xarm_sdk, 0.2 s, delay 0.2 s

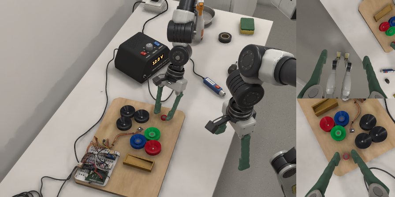R 575 -345 46, 35 20 -91, 50 -87 0, 40. L 513 10 240, 0 0 -100, 0 -100 0, 124. Camera 963 550 1169, -23 -64 -73, -93 37 -3
right.set_servo_cartesian([575.1, -345.4, 45.9, -179.9, -23.9, 29.9])
right.set_gripper_position(275)
left.set_servo_cartesian([512.5, 10.1, 240.3, 179.9, 0.1, 0.0])
left.set_gripper_position(850)

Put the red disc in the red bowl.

right.set_servo_cartesian([574.9, -345.4, 30.7, -179.9, -24.0, 29.8])
left.set_servo_cartesian([512.7, 9.9, 240.3, 179.9, 0.1, 0.0])
